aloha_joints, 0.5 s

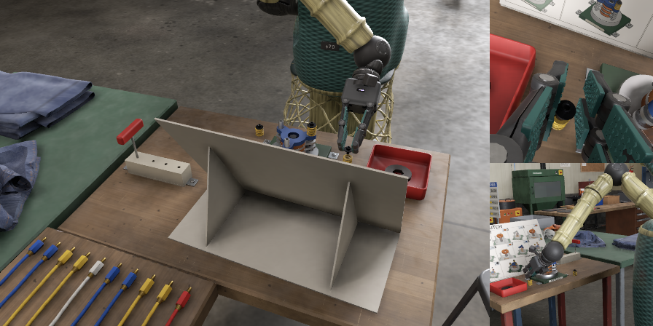R joints 132 0 54 115 60 67 127, 713 168 65, 83 -2 -55, -2 -100 0, 19. Torso joints 427. Camera 1534 290 658, -71 -34 -62, -38 92 -7
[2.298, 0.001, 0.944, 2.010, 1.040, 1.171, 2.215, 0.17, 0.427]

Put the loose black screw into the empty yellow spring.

[2.294, -0.005, 0.937, 2.015, 1.007, 1.184, 2.243, 0.00, 0.427]
